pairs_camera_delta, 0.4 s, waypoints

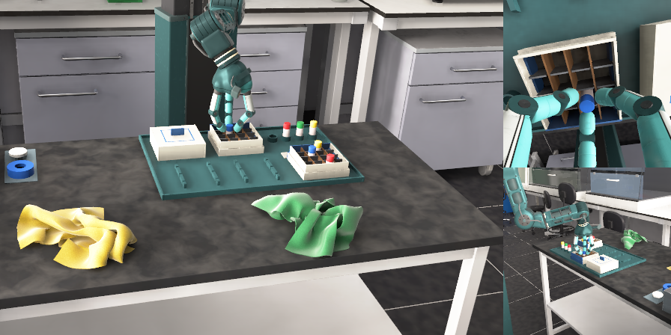R -54 -106 1698, -7 89 45, -92 -23 33, 22, tips 0 -20 152, 17 10 152, -17 10 152. Base. Camera 1584, 7 -89 -45

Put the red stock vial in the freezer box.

position x=+13 y=-28 z=-10 grip=+2 thumb thumb_x=+0 thumb_y=-1 thumb_z=+0 index index_x=+1 index_y=+1 index_z=+0 middle middle_x=-1 middle_y=+1 middle_z=+0 | base forward=+0 left=+0 turn_left=+0.0
